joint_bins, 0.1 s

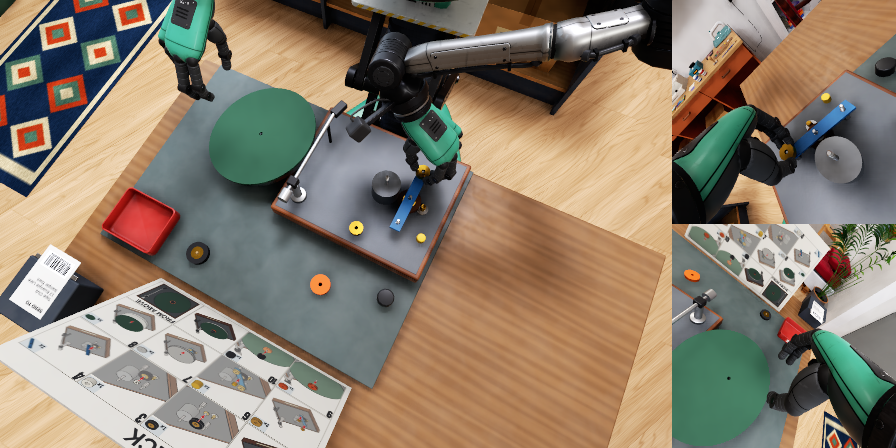R joints 103 75 -76 133 -109 86 -118, 442 -230 1050, 0 -1 -100, 100 -8 0, 50, tips 15 14 124, 24 79 125, 6 79 125, -10 40 66, -22 39 60. L joints 123 32 -116 119 -92 103 -23, 423 150 942, 2 -1 -100, -24 -97 1, 17, tips 15 -30 124, 23 -60 125, 7 -62 126, -10 -40 60, -21 -40 54. Torso joints 231. Base. Camera 745 163 1588, -25 -18 -95, -40 92 -6

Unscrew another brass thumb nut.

128 128 128 128 128 128 128 133 128 128 128 128 128 128 128 128 128 128 128 128 128 128 128 125 124 127 112 149 131 155 5 128 128 128 128 128 128 128 128 128 128 128 128 128 128 128 128 128 128 128
